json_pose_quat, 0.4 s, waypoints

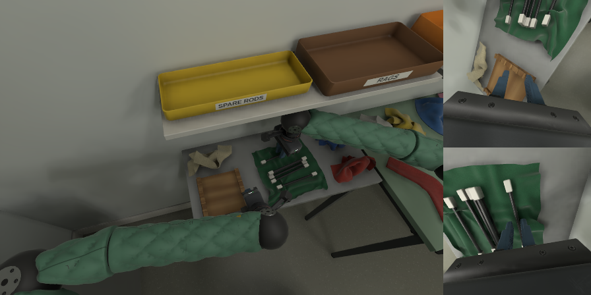R 775 -86 32, 1 0 -100, 98 19 1, 17. L 615 87 74, 62 -5 -79, -78 -21 -59, 34. Base. Camera 417 211 748, 52 -9 -85, -21 -98 -3
{"right": {"position": [0.775, -0.086, 0.032], "rotation": [0.002, 0.636, 0.771, 0.003], "gripper": 0.017}, "left": {"position": [0.615, 0.087, 0.074], "rotation": [0.187, -0.732, 0.598, -0.268], "gripper": 0.034}, "base": [0.000, 0.000, 0.000]}

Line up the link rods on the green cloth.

{"right": {"position": [0.775, -0.086, 0.018], "rotation": [0.001, 0.636, 0.772, 0.003]}}
